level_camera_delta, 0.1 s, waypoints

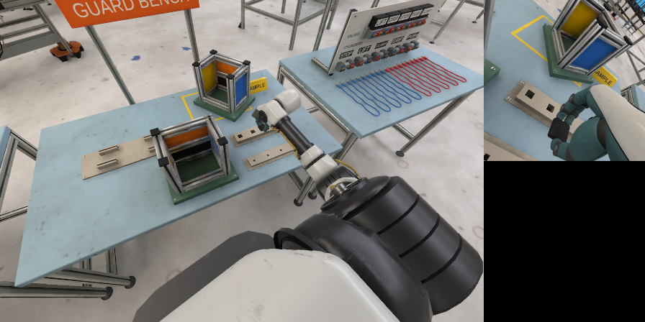R 88 605 605, 1 100 0, -42 0 91, 27, tips 15 26 124, 23 67 125, 6 68 125, -10 43 56, -22 42 51. Base. Head -35 55. Camera 766, 0 82 57, 100 0 0

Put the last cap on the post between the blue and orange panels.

R366421489500501501485t501513497i499492498m500495497r500500500l500500500 B500501500 E503500
